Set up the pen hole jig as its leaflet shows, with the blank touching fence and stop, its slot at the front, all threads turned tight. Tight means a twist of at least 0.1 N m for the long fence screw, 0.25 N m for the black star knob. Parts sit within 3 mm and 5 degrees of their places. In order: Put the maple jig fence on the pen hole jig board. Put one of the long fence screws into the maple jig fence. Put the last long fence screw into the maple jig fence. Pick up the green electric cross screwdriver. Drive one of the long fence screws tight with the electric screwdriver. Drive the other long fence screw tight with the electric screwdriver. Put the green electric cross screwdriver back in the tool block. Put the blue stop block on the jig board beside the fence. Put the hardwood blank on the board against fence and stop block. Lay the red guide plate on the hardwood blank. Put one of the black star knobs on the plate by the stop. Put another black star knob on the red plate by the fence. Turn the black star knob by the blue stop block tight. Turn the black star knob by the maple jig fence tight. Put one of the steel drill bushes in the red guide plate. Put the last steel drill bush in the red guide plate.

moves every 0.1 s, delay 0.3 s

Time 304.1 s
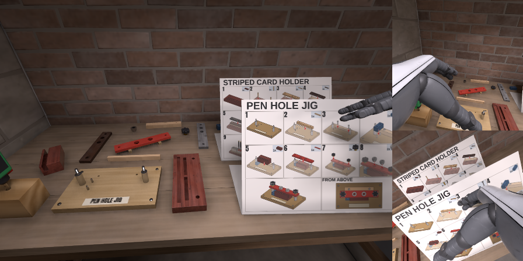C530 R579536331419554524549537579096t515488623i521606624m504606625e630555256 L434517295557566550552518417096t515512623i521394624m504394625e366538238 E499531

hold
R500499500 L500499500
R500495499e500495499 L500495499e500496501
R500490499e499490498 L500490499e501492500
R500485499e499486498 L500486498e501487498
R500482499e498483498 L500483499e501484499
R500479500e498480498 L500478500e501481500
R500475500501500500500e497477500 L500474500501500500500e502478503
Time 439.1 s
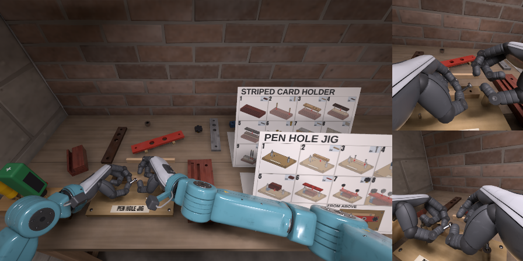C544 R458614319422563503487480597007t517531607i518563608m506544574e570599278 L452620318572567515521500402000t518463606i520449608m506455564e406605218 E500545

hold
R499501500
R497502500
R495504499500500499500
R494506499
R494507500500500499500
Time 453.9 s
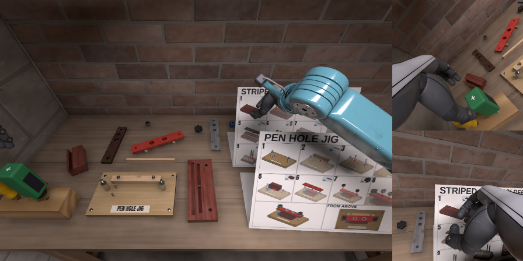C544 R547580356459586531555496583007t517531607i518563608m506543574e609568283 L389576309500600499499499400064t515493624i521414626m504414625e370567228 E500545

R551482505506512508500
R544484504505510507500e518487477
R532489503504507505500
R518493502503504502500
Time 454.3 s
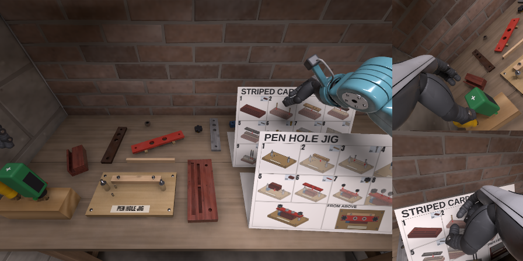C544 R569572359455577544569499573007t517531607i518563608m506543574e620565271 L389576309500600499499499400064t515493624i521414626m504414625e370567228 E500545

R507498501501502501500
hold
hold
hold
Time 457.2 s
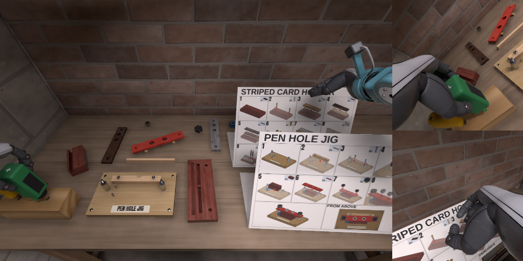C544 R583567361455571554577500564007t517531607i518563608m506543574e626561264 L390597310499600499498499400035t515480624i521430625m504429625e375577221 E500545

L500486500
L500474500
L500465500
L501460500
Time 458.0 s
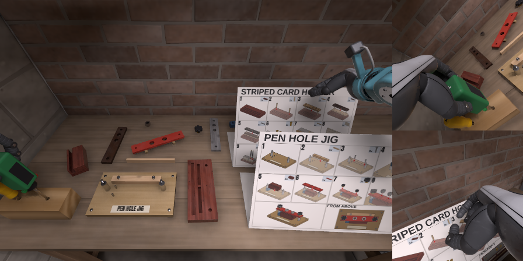C544 R583567361455571554577500564007t517531607i518563608m506543574e626561264 L390583310499600500498500400035t515480624i520430625m504430625e372571226 E500545

L550492517500513499500
L552499517500513499500
L551503516501512499500e500426522
L551507515501510499500e509426528
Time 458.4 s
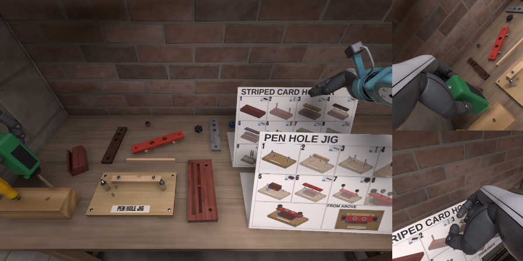C544 R583567361455571554577500564007t517531607i518563608m506543574e626561264 L401572314498600499488499401035t515480624i520430625m504430625e366557234 E500545

L551509514500510499500e517435535
L551510514500510499500
L550510513501510499500
L549511512501510498500
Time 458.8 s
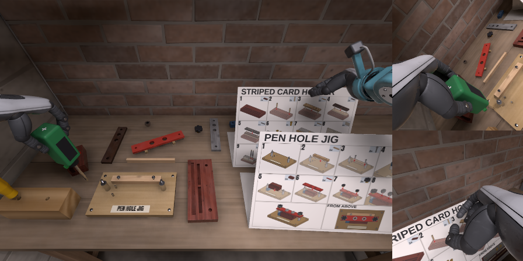C544 R583567361455571554577500564007t517531607i518563608m506543574e626561264 L422573321498600500472499404035t515480624i520430625m504430625e366527244 E500545

L548511512501509498500
L548512511501509499500t503457482
L545512511501508499500
L536509508500507499500
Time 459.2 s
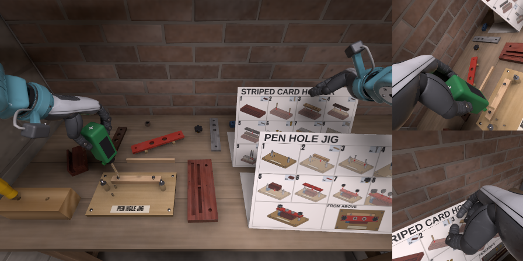C544 R583567361455571554577500564007t517531607i518563608m506543574e625561264 L443578326498600500459499409035t515480624i520430625m504430625e378507262 E500545

L524505506500505499500
L512502503
hold
hold
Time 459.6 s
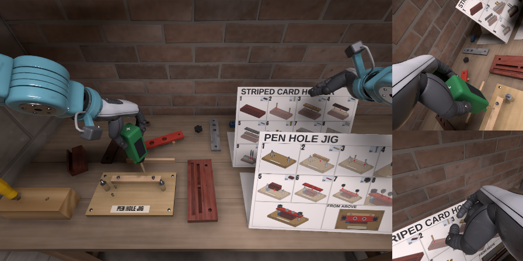C544 R583567361455571554577500564007t517531607i518563608m506543574e625561264 L460583330499600500449499414035t515480624i520430625m503429625e391503277 E500545

hold
L500500500
L500501501
L500502501
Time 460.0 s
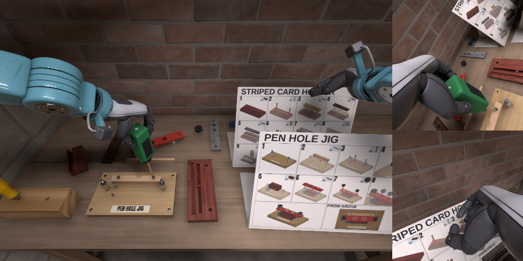C544 R583566361455571554577500564007t517531607i518563608m506543574e626561264 L464584331499600500447500415035t514480624i520430625m503429625e393503280 E500545

L501502501
L501503501
L501502500
L500502500
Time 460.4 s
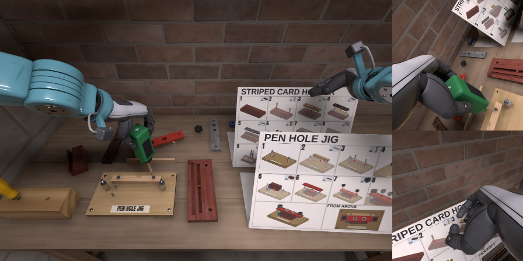C544 R583567361455571554577500564007t517531607i518563608m506543574e626561264 L464585331500600500447500415035t514480624i520430625m503429625e393503280 E500545

L500502500
L500502500
hold
hold
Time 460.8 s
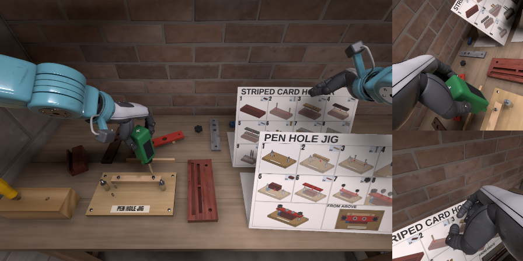C544 R583567361455571554577500564007t517531607i518563608m506543574e626561264 L464586332499600500447500415035t514480624i520430625m503429625e393504281 E500545

hold
L500501500
L500504500
L500506500t505457483m501516494
L500507499
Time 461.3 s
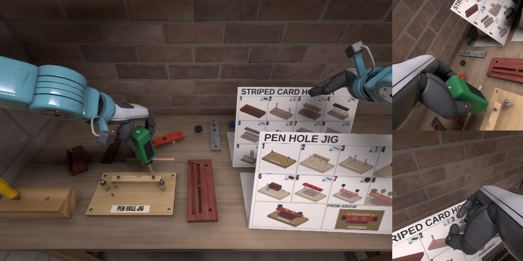C544 R583566361455571554577500564007t517531607i518563608m506543574e626561264 L464586332500600500447500415035t514480624i520430625m503429625e393504281 E500545

hold
R500500501
L498506500
hold
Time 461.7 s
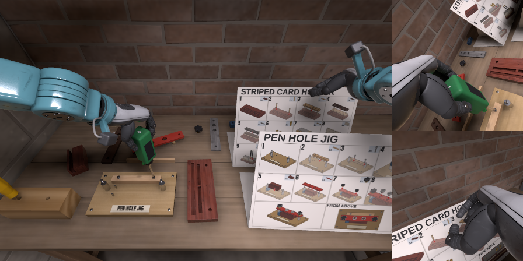C544 R583566361455571554577500564007t517531607i518563608m506543574e625561264 L464587332500600500447500415035t514480624i520430625m504429625e393505282 E500545

L498505500
hold
L499505500
hold
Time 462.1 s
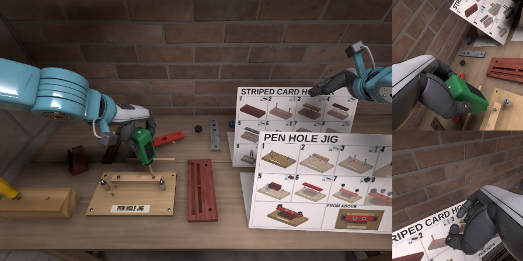C544 R583566361455571554577500564007t517531607i518563608m506543574e625561264 L464587332499600500447500415035t515480624i520430625m504429625e394505282 E500545

hold
hold
L499505500
L499506500
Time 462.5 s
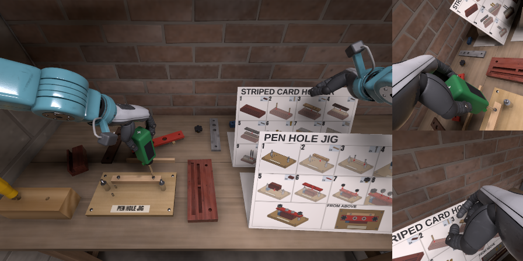C544 R583566361455571554577500564007t517531607i518563608m506543574e625561264 L464587332499600500447500415035t515480624i520430625m504429625e394505282 E500545

hold
L499505499
hold
hold
